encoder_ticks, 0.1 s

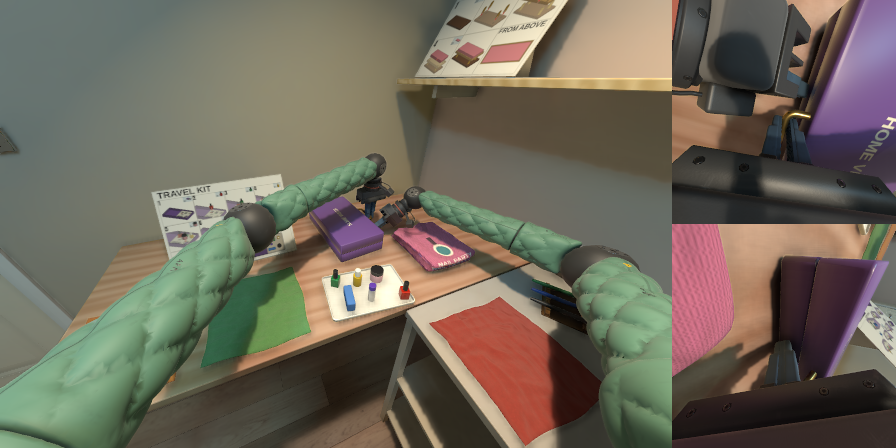R joints 68 51 -72 83 124 -67 -8, 876 -275 25, -1 78 -63, -45 56 70, 0. L joints 83 -9 -79 47 77 -94 73, 922 -274 67, 0 1 -100, -31 95 1, 9. Torso joints 542. Base. Camera 154 -20 541, 83 -12 -54, -15 -99 0
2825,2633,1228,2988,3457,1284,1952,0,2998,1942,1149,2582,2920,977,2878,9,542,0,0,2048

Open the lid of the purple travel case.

2823,2631,1227,2988,3456,1285,1950,0,3003,1941,1154,2582,2921,974,2882,0,542,0,0,2048
